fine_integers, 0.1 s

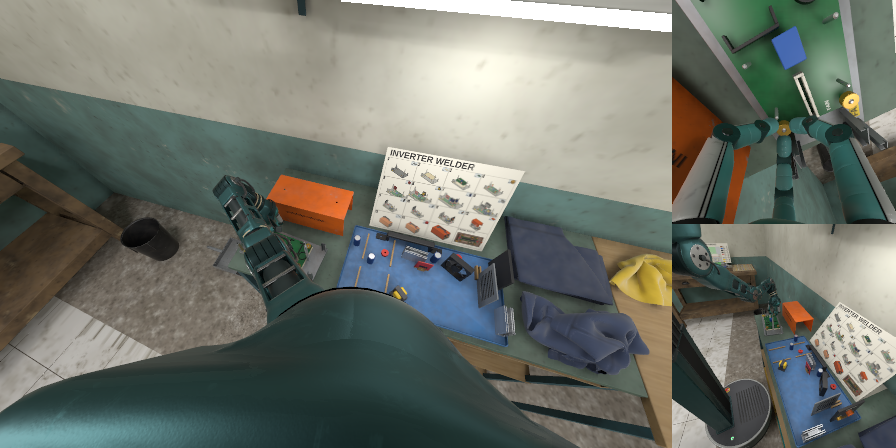R 472 346 41, -2 11 -99, -39 92 11, 15, tips 0 -16 152, 14 8 152, -12 7 152. Base. Camera 98 13 754, 53 10 -84, 19 -98 0
47248,34583,4120,-6170,30682,1759,1457,0,-1643,15151,1428,824,15170,-1199,692,15163,0,0,0

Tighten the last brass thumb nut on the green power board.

47262,34599,4062,-3531,31007,1736,0,0,-937,14857,454,268,14627,-227,137,14618,0,-2,0
